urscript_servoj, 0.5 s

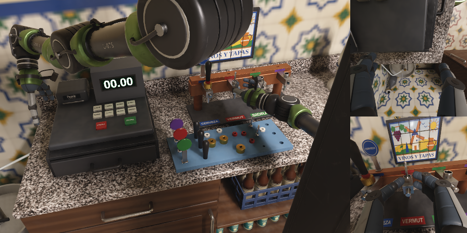R joints -4 -8 92 95 -35 -4, 625 -125 1099, 100 -1 -7, -1 -100 -2, 17, tips 0 -17 146, 12 17 147, -12 17 147. L joints 35 63 24 -28 -116 -48, 580 627 1149, 0 0 -100, -99 12 0, 126, tips 0 75 145, 12 -74 147, -12 -74 147. Torso joints 825. Base. Camera -289 327 1687, 79 -15 -60, -21 -98 -4
servoj([-0.0777, -0.1439, 1.6041, 1.6531, -0.6167, -0.0705]) # right
rq_move(221) # right
set_thumb([0.000, -0.017, 0.146]) # right
set_index([0.012, 0.017, 0.147]) # right
set_middle([-0.012, 0.017, 0.147]) # right
servoj([0.6107, 1.1017, 0.4163, -0.4972, -2.0220, -0.8353]) # left
rq_move(0) # left
set_thumb([0.000, 0.075, 0.145]) # left
set_index([0.012, -0.074, 0.147]) # left
set_middle([-0.012, -0.074, 0.147]) # left
set_torso([0.825])
set_base([0.000, 0.000, 0.0000])

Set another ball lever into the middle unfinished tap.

servoj([0.0176, -0.4198, 1.6138, 1.9117, -0.7550, -0.4590]) # right
rq_move(219) # right
set_thumb([0.000, -0.018, 0.146]) # right
set_index([0.012, 0.017, 0.146]) # right
set_middle([-0.012, 0.017, 0.146]) # right
servoj([0.6100, 1.1072, 0.4036, -0.4957, -2.0163, -0.8310]) # left
set_base([0.000, 0.000, 0.0001])
